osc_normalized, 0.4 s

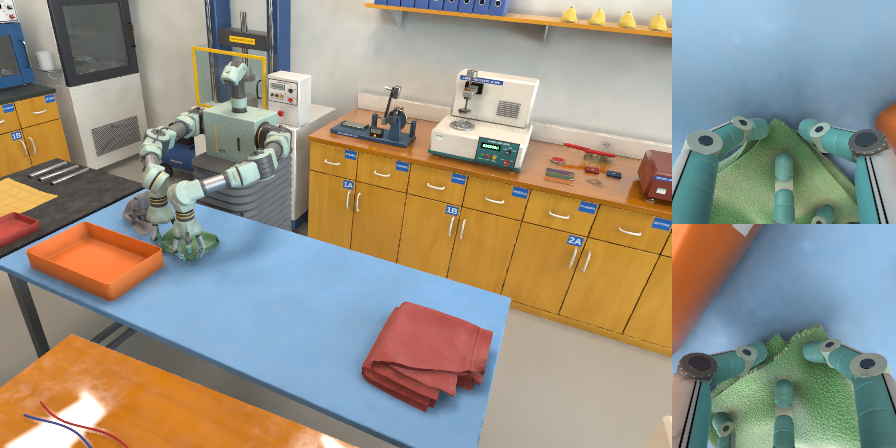R 605 83 25, 4 2 -100, -97 -23 -5, 38, tips 0 -26 147, 24 14 147, -24 14 147. L 621 215 22, 0 -1 -100, 97 -25 0, 32, tips 0 24 147, 21 -12 147, -21 -12 147. Base. Camera 1618 1227 940, -79 -36 -50, -45 89 5

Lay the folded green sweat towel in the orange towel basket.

[0.000, 0.000, 0.000, 0.000, 0.000, 0.000, 0.67, 0.000, 0.039, 0.001, -0.019, -0.013, -0.001, 0.017, -0.012, 0.000, 0.004, -0.001, -0.002, 0.004, 0.007, -0.002, 0.74, 0.000, -0.034, 0.000, -0.023, 0.008, 0.001, 0.006, 0.001, -0.003, 0.000, 0.000, 0.000]
